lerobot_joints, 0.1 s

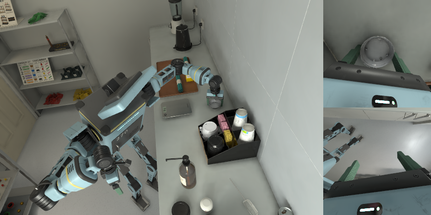R joints 133 60 -77 119 -65 110 4, 379 -279 247, 0 1 -100, 87 -49 -1, 110. L joints 132 96 -114 97 87 -85 -63, 358 607 17, 0 0 -100, -91 -42 0, 87. Torso joints 434. Base. Camera 960 -417 1165, -55 47 -69, 74 65 -15
{"right_j1.pos": 132.9, "right_j2.pos": 60.1, "right_j3.pos": -77.3, "right_j4.pos": 119.4, "right_j5.pos": -65.5, "right_j6.pos": 109.7, "right_j7.pos": 4.3, "right_grip.pos": 100, "left_j1.pos": 132.1, "left_j2.pos": 96.1, "left_j3.pos": -114.0, "left_j4.pos": 97.3, "left_j5.pos": 87.3, "left_j6.pos": -84.6, "left_j7.pos": -63.4, "left_grip.pos": 79, "t1.pos": 434.0, "forward.pos": 0.0, "left.pos": 0.0, "turn_left.pos": 0.0}

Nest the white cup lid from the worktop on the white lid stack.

{"right_j1.pos": 132.9, "right_j2.pos": 60.1, "right_j3.pos": -77.3, "right_j4.pos": 119.5, "right_j5.pos": -65.5, "right_j6.pos": 109.7, "right_j7.pos": 4.3, "right_grip.pos": 100, "left_j1.pos": 132.2, "left_j2.pos": 96.2, "left_j3.pos": -113.7, "left_j4.pos": 97.4, "left_j5.pos": 87.3, "left_j6.pos": -85.0, "left_j7.pos": -63.4, "left_grip.pos": 78, "t1.pos": 434.0, "forward.pos": 0.0, "left.pos": 0.0, "turn_left.pos": 0.0}
